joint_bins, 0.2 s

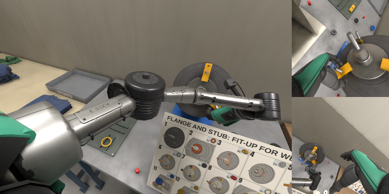R joints 125 35 -72 81 -95 106 -135, 474 -152 594, 0 0 -100, 100 0 0, 96, tips 15 -12 123, 21 106 124, 4 106 125, -13 107 122, -28 104 102. L joints 82 -9 -95 59 47 -93 -128, 578 -72 171, 90 4 -43, 38 -53 76, 44, tips 15 -18 124, 23 -77 125, 6 -77 125, -10 -41 63, -21 -40 56. Torso joints 365. Base. Head 26 39. Camera 89 37 566, 68 33 -65, 43 -90 -1

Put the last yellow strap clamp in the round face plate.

128 128 128 128 128 128 128 255 128 128 128 128 128 128 128 128 128 128 128 128 128 128 128 130 135 133 155 131 110 144 117 128 128 128 128 128 128 128 128 128 128 128 128 128 128 130 128 128 128 128 128 128
